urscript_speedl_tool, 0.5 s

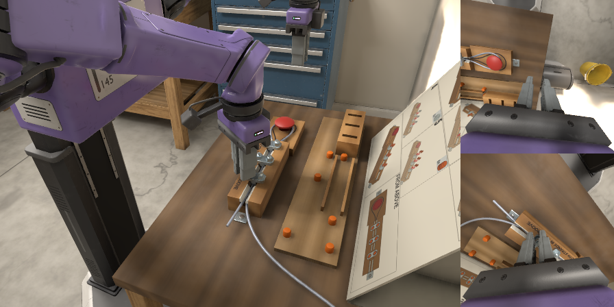R 5 410 493, 0 100 0, -50 0 87, 12. L 152 329 809, 0 100 0, 43 0 90, 20. Base. Camera 472, -3 60 80, 100 5 0

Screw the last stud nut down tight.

speedl(in_tool([-0.010, 0.017, 0.001, 0.01, 0.00, 2.08]), a=5) # right
rq_move(255) # right
speedl(in_tool([0.000, 0.000, 0.000, 0.00, 0.00, 0.00]), a=5) # left
rq_move(200) # left
set_base([0.000, 0.000, 0.000])
